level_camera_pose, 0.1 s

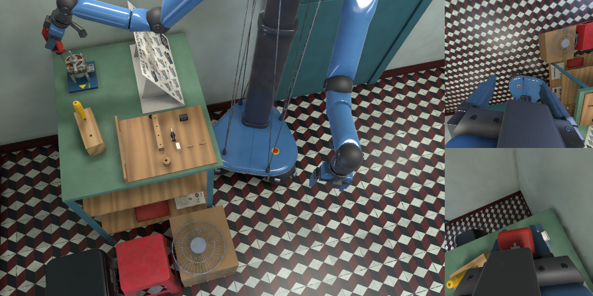R -638 1077 1022, -58 82 -1, -2 0 100, 46. L 410 1137 453, 0 100 0, -99 0 15, 94. Base. Camera 1356, 4 89 46, 100 -4 0
R340769505442582499498500600046 L603784363500600500401500515094 B500500500

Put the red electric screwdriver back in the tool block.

R341768505442582498497500600036
